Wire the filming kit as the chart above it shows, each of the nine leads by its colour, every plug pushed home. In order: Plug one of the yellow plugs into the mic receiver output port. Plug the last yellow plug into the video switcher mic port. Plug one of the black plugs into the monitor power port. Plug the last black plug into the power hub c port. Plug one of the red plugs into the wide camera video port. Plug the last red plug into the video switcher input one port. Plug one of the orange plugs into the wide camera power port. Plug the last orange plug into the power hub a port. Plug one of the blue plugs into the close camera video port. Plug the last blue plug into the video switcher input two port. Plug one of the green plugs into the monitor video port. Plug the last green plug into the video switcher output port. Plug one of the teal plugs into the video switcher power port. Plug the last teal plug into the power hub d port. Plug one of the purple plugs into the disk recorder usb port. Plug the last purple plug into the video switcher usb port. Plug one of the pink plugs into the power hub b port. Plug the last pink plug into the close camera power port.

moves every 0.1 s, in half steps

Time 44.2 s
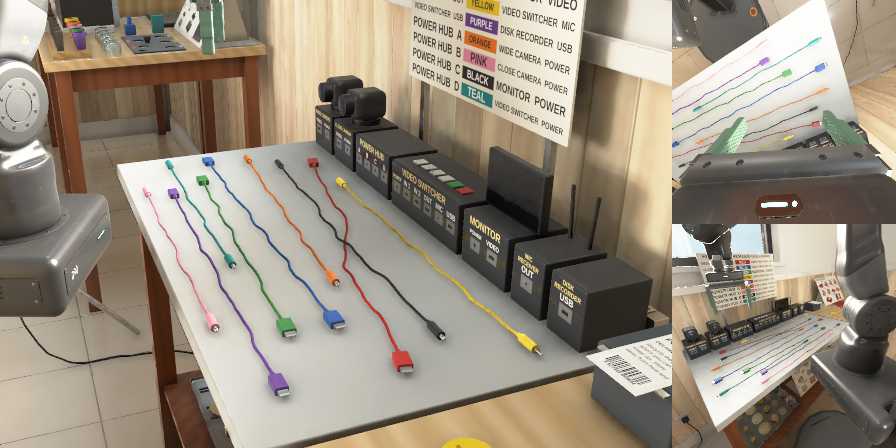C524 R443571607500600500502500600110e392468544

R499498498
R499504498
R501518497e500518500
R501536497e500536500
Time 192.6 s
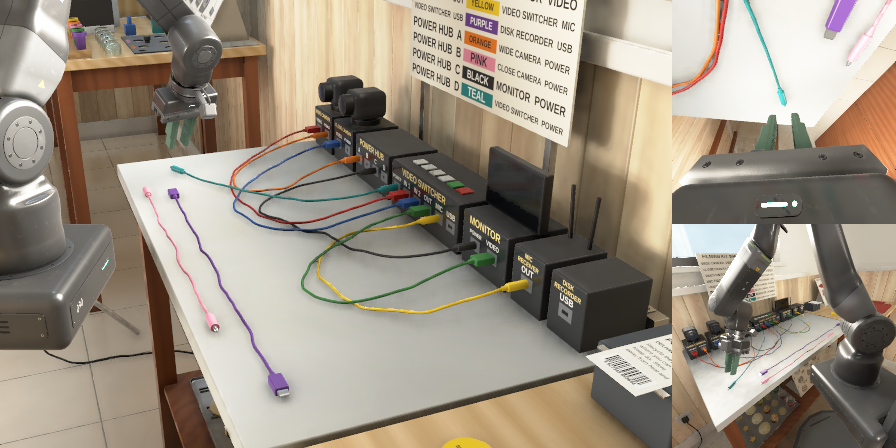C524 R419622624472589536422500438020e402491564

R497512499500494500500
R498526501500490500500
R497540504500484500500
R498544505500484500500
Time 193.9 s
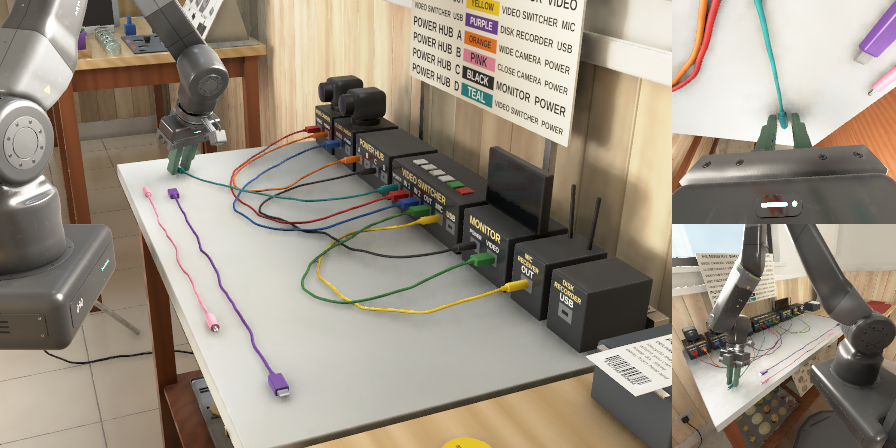C524 R418635626467589531431500428020e408499575

hold
hold
hold
hold
R502492499500504500500
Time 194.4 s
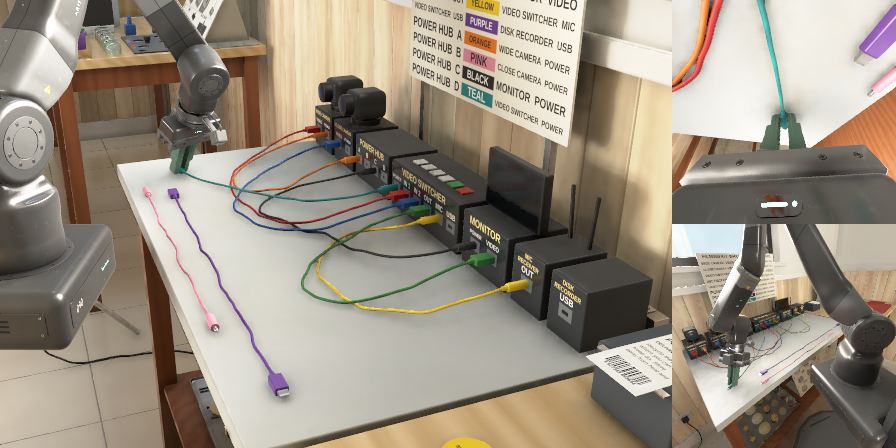C524 R418635626467589531431500428010e408500575

R507478496500508500500
R518458490502516499500
R530440484502524499500
R541442480500530500500
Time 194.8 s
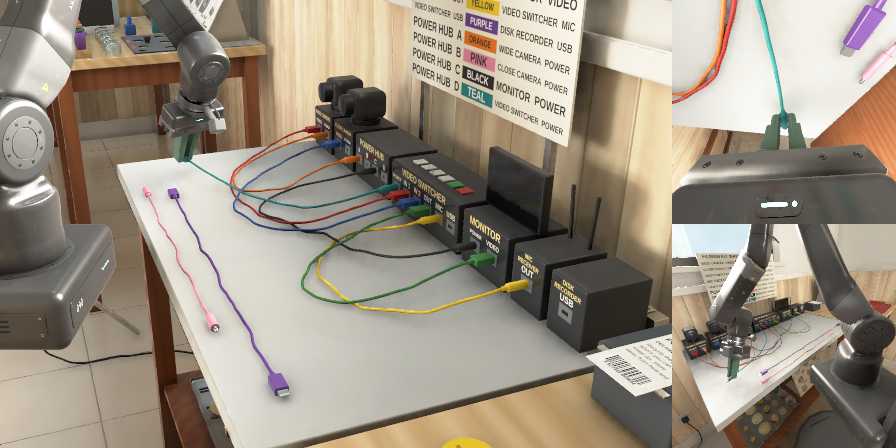C524 R422627624471589536423501436010e406494568

R550462475498534501500
R556480474500536500500
R558492473500536500500
R559498470500536500500
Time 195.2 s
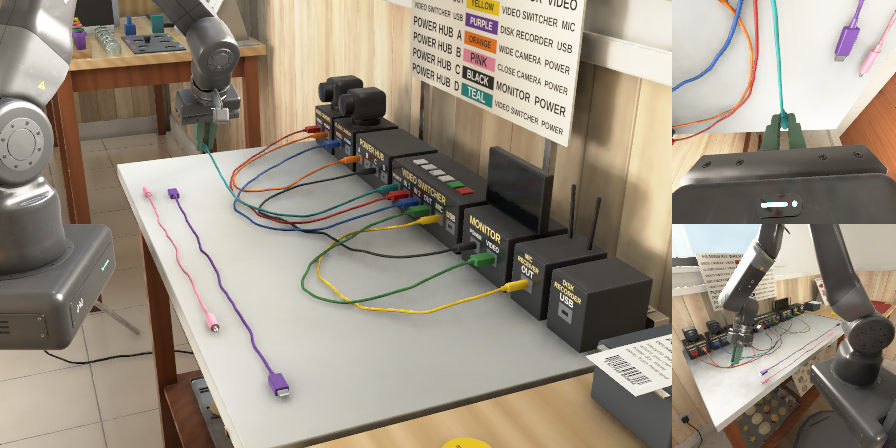C524 R434621619481589542409500459010e408490560

R559498470500536500500
R559496470500536500500
R559498470499536498500
R559498470499536498500
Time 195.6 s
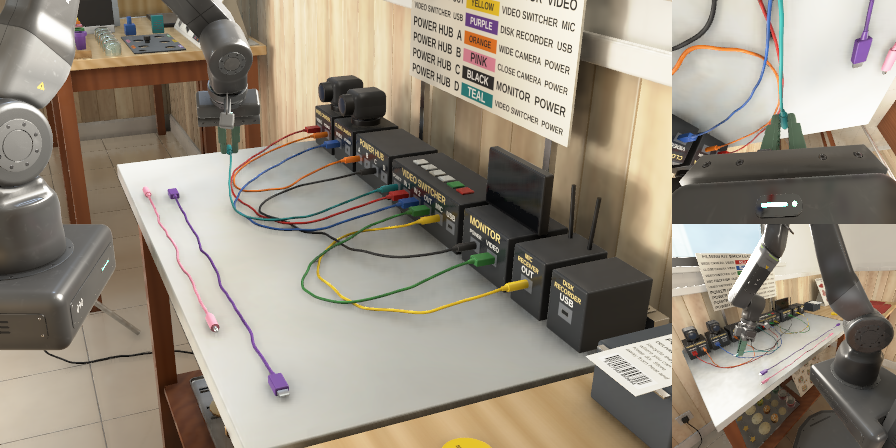C524 R448621612493589545401499486010e411490556

R559498470500536500500
R559498470500536500500
R559498470499536498500
R559498470499536498500
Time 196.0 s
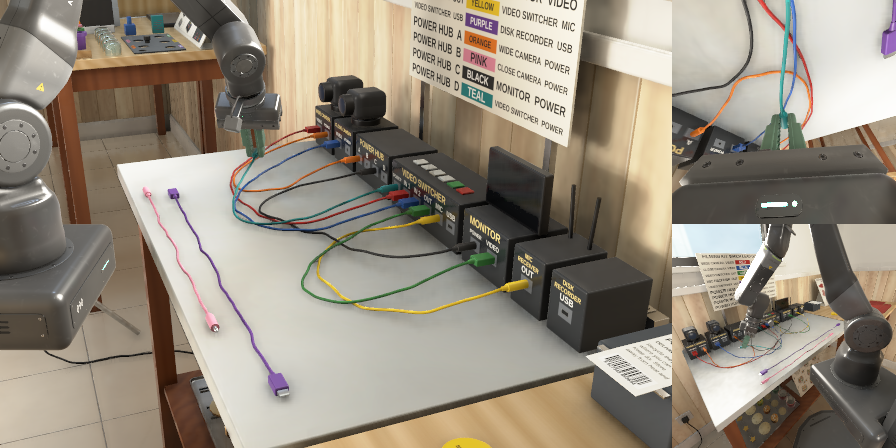C524 R461621606506589545401500514010e414490553

R558498468500536500500
R558498468500536500500
R560496467501536497500
R559496470501536497500
